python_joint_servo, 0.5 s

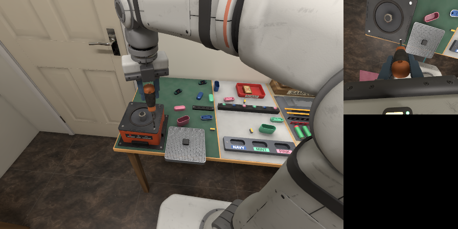R joints -44 -1 101 0 80 -158, 347 277 272, 0 0 -100, 37 -93 0, 31. Torso joints 352. Base. Head 8 48. Camera 2 161 579, 66 9 -74, 14 -99 0
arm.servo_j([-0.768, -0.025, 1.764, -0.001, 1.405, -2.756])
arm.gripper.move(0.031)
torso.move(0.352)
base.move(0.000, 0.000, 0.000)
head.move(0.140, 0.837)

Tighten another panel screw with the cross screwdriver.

arm.servo_j([-0.772, -0.021, 1.782, 0.001, 1.382, -2.248])
arm.gripper.move(0.022)
